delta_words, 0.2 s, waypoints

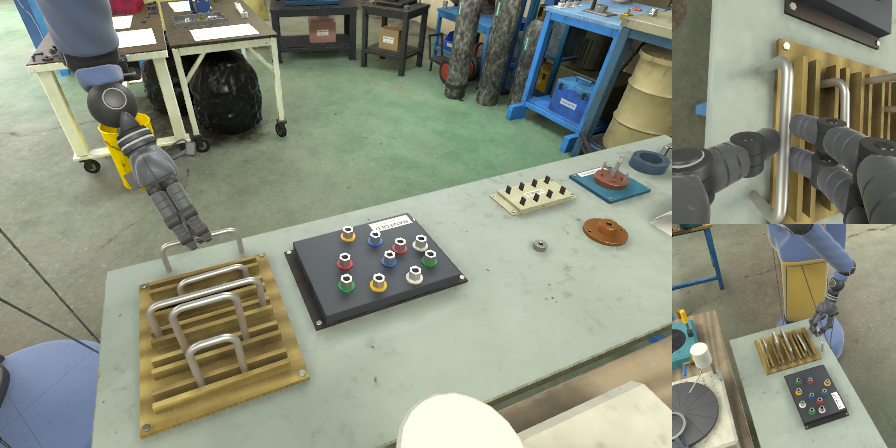R -269 490 575, 45 82 -35, 29 -50 -81, 4, tips 0 -14 176, 15 13 178, -15 12 178. Camera 562, -1 63 78, 100 1 0

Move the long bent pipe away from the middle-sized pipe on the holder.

R down 4 near 1 close 4t500521489i500483493m500484493
